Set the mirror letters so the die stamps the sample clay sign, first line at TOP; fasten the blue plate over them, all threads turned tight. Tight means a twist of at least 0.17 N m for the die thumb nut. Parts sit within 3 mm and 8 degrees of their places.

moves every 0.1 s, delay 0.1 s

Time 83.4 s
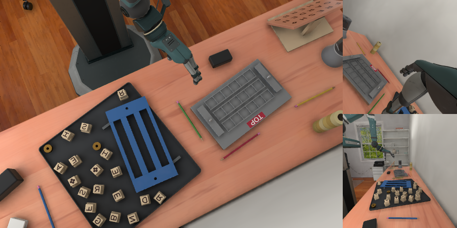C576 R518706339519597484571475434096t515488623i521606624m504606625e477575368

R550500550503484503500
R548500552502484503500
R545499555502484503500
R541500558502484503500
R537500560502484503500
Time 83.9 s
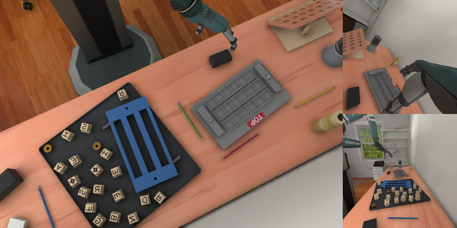C576 R542706365516598493588483456096t515488623i521606624m504606625e487574385

R534500562502485503500
R531499564502485503500
R528499565501485503500
R524500566501485503500
R520500567501485504500
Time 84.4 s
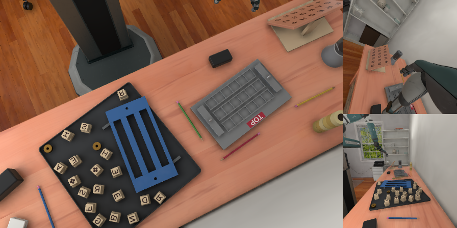C576 R557706395511599498598489481096t515488623i521606624m504606625e494574402

R516500568501485504500
R513499570500485503500
R510500570500486503500
R508500570500486503500
R507500567500487503500
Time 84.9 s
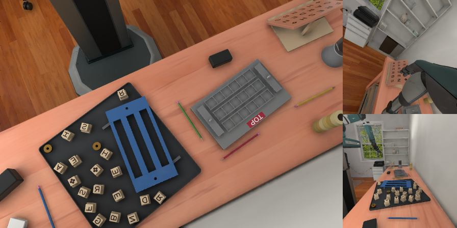C576 R564706429504600500600496507096t515488623i521606624m504606625e496575419

R506499562500488503500
R504499550500491503500
R502500536500493502500
R501500521
hold
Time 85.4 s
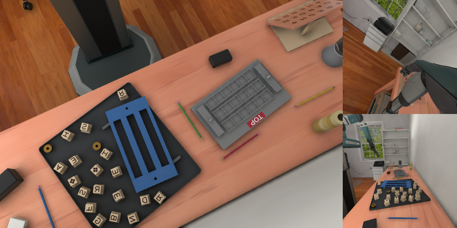C576 R566706454500600500597500524096t515488623i521606624m504606625e496577433

hold
hold
hold
B500500496
B501500490
B501500481
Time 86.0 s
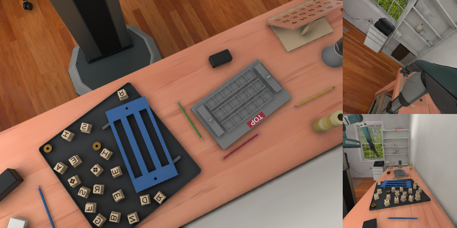C576 R567706455500600500597500524096t515488623i521606624m504606625e496578434

B502500474
B502500466
B502500460
R500500499 B502500453
B503500447
